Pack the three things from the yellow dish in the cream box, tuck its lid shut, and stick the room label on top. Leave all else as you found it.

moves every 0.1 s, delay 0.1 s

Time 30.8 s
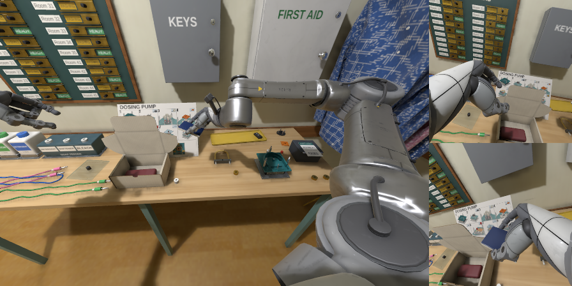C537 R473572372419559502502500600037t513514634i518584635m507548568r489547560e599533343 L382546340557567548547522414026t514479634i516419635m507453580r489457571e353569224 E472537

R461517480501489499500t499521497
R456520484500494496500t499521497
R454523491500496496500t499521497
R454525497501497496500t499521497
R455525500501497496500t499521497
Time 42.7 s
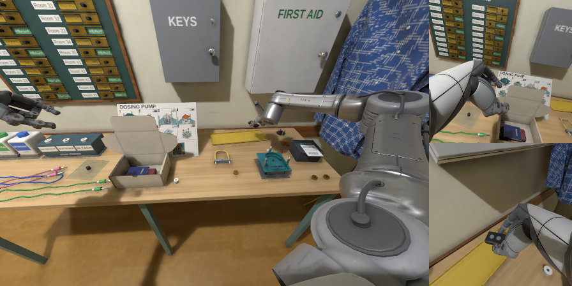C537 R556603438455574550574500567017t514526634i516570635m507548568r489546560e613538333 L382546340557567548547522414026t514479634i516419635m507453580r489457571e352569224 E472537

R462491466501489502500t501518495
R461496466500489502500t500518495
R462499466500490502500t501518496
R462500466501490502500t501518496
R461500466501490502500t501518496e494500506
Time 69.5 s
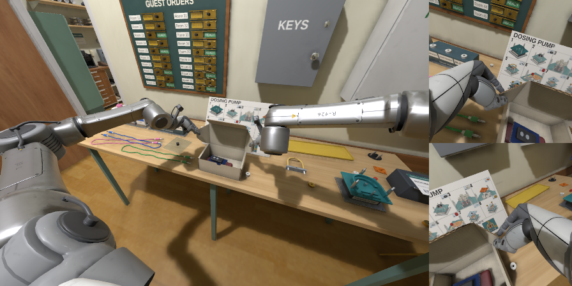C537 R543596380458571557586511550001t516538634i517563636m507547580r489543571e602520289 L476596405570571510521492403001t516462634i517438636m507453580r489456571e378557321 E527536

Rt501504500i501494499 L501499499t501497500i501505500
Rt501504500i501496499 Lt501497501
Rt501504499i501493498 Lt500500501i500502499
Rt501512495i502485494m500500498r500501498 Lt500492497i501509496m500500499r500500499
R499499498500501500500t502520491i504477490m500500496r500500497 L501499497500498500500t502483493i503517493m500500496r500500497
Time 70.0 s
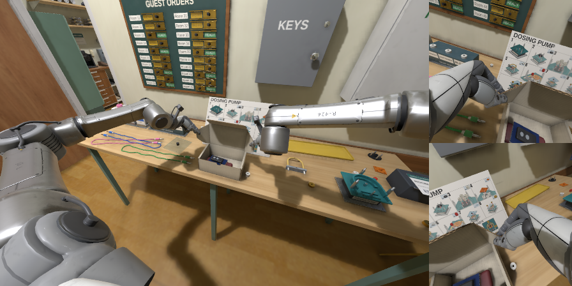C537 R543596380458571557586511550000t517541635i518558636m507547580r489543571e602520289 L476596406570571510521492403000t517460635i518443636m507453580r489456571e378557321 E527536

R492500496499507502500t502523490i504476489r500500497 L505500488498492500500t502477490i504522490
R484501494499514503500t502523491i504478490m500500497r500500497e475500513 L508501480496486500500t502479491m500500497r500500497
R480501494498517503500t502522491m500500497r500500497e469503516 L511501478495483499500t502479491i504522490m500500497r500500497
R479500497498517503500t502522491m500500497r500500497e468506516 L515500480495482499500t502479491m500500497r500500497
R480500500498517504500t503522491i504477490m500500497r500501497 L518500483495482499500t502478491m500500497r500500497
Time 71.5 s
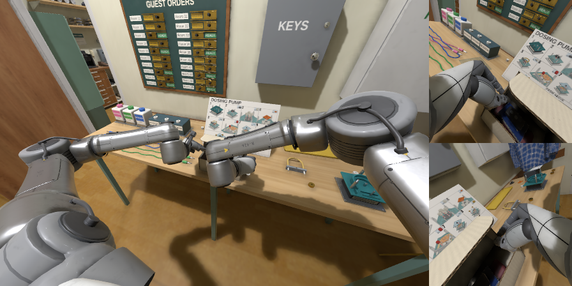C537 R529610371497551586600504501000t517541634i518556636m507548568r489546560e565532304 L484609387568560542558492419000t517461634i518442636m507451568r489454560e382570323 E527536

R502507497503501498500t503523490i504478490 Lt503476491
Rt503523490 L501502497t503476491
Rt503524490 Lt503476491
R500500499t503523491 Lt503476491
Rt503523491 Lt503476491
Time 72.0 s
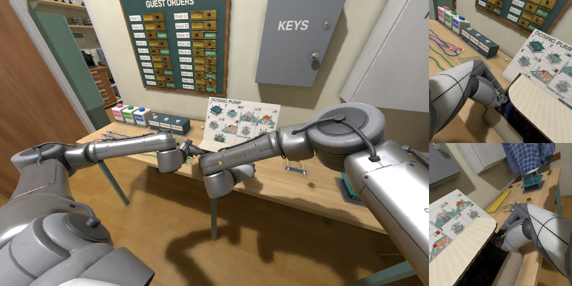C537 R530613369501545589600500499000t517541634i519556636m507548568r489546560e561537305 L482613386570557543556495417000t517461634i518442636m507451568r489454560e379572320 E527536

Rt503523490 Lt502481493i503518493
Rt503523490 L500500496t501494498i501506498
Rt503523490 L500500494t500501500i500499500
Rt503523491
Rt503523490 Lt500501500
Rt503523490 Li500501500
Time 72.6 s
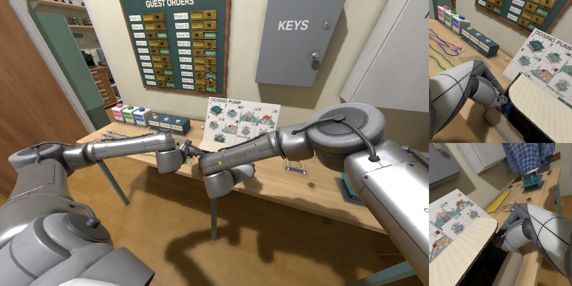C537 R530613369501545589600500499000t517541634i519556636m507548568r489546560e561537305 L482613385570557542555494417002t516463635i517439636m507451568r489454560e379571320 E527536

L499500497t500503500i500499499
L493499490t499506499i499493498m500501503r500501503
L485496484500501500500t499509499i499488497m500502505r500502506
L475493488497507502500t499510500i499486499m500503505r500503507
L471491497493513504500t498510500i499489501m500500506r500502507
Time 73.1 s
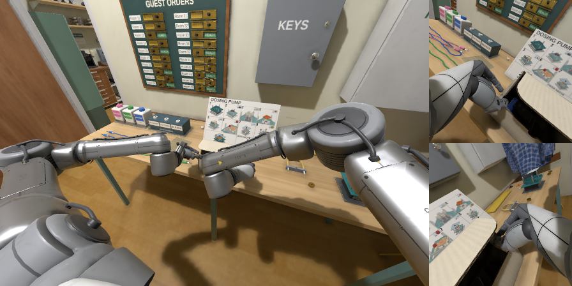C537 R530613369501545589600500499000t517542634i519556636m507548568r489546560e561537304 L477613380571558540553493415013t515471634i517431634m507453572r489455565e375567316 E527536

L470490504491516505500t499510500i500491501m500500505
L473490510490515505500t498510500i500491501m499499505r500500503
L484491519489512505500t498510500i500490500
L496491528487509505500t498510500i500490500m500500502
L508493536485507505500t498510500i500490500m500500501
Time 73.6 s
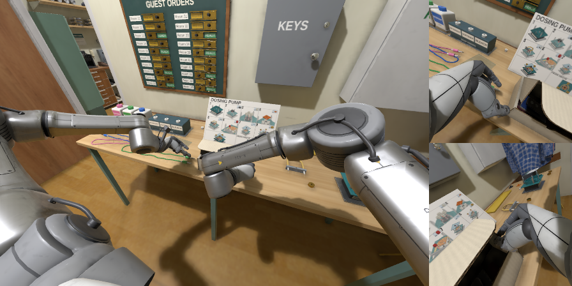C537 R530613369501545589600500499000t517541634i519555636m507548568r489546560e561537305 L465609385571569510532480407037t513486634i516414635m506453579r489457571e371537309 E527536

L516496539484506505500t499506500
L521498538483506505500
L522497538483506505500t500499500
L521498537484506505500t500499500
L521498536484505506500
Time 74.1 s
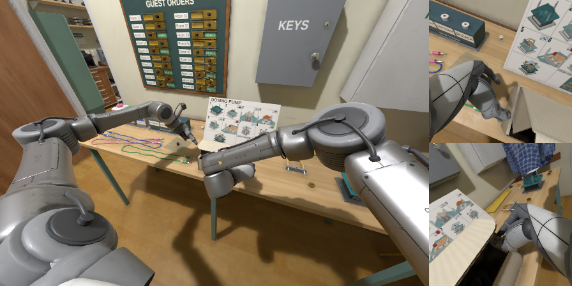C537 R530613369501545589600500499000t517541634i519556636m507548568r489546560e561537304 L473608405565573478524453415048t511493634i516406635m506453580r489457571e384557328 E527536

L524499530484505506500
L528500521485505506500
L538502507488503504500
L546503494491502501500
L549504484492502500500
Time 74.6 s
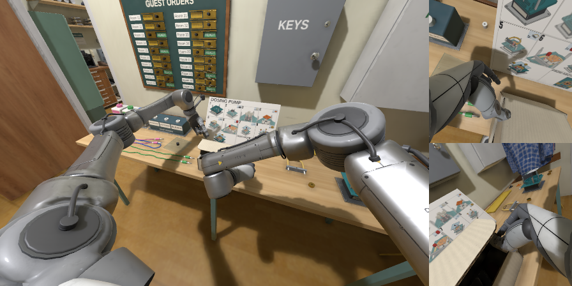C537 R529613369501545589600500499000t517541634i519555636m507548568r489546560e561536304 L489608415557567452521432430047t511493634i516406635m506453580r489457571e414563348 E527536

L548504478492502500500
L541505477494502501500
L533506479495503502500
L523506482497505504500
L514505485498506505500
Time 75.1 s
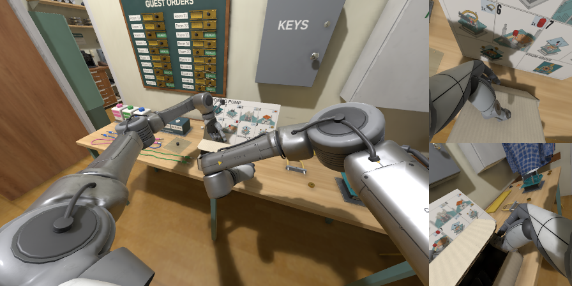C537 R529613369501545589600500499000t517541634i519555636m507548568r489546560e560536304 L511611405552561441519424438047t511493634i516406635m506453580r489457571e430566353 E527536

L507503490499504503500
hold
Rt506523491i503480491
Rt506524490
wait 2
R500500497t503512496i502490496 L495499497500499500500
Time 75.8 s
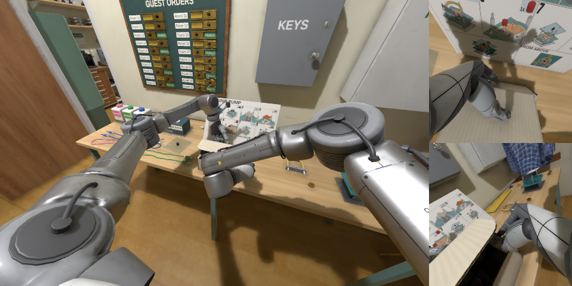C537 R529613369501545589600500499000t517541634i518556636m507548568r489546560e560536304 L514613402547562438519424438047t511493634i516406635m506453580r489457571e434566354 E527536

R499500496t500500501i501500500 L491499496501498500500
R499499496t500499500i500501500 L493499497
R500499497
Rt500500499i499500499
R501499497t500499499 L501499498
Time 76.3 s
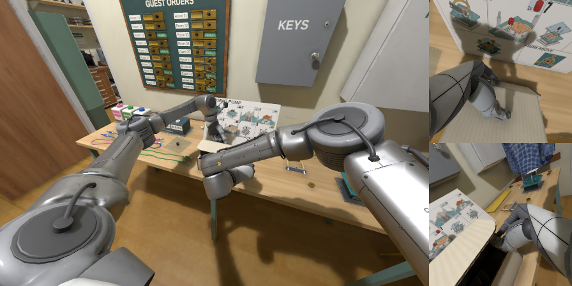C537 R529613368501545589600500499000t517539634i518558636m507548568r489546560e560536304 L511613401548563439520424438048t511493634i516406635m506453580r489457571e431566353 E527536

R499498487t499496499i499505499m500500501r500500501
R499496477t499492500i499511500m500500502r500498505
R508493471498495500500t499492500i499509501m500499507r500497507
R518489469495489499500t499496500m500499505r500498507
R522484470494485499500t500501500m500499507r500499506
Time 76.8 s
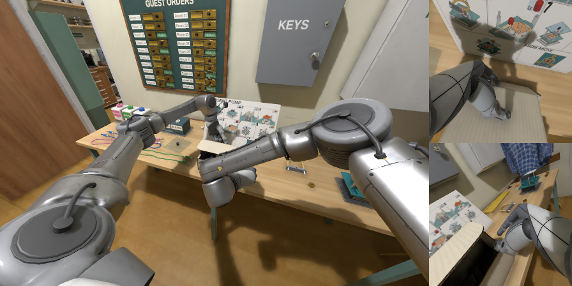C537 R530612360498546589600500502009t515531634i517566635m507548571r489544565e563533303 L511613401548563439520424438048t511493634i516406635m506453580r489457571e431566353 E527536

R519479473494484500500t501503500m500500506r500500504
R507468481494484499500 Lt500499499
R495458489494484498500
R486454495494484498500m500500501
R481456500494485498500
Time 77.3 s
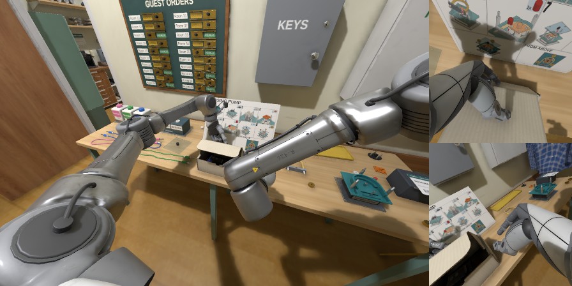C537 R534598348474556579595500531008t516533634i517567636m507547579r489543571e579511295 L511613401548563439520424438047t512493633i516406635m506453580r489457571e430566353 E527536

R473470508495488498500e497474487
R463485516497491499500e483491500 Lt500500501
R457497521498493499500e475506510
R456504522499494499500e472513514
R457507523499495500500e470516514
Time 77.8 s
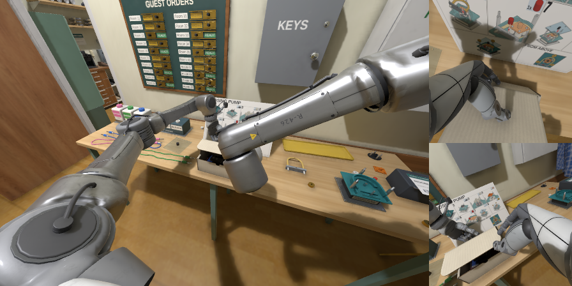C537 R517586354461563567587500550008t516533634i517567636m507547580r489543571e575500291 L511613401548563439520424438048t511493634i516406635m506453580r489457571e430566353 E527536

R460509521499496500500
R475516513500497500500
R493524504
R503523502 Lt500499500
R504517503
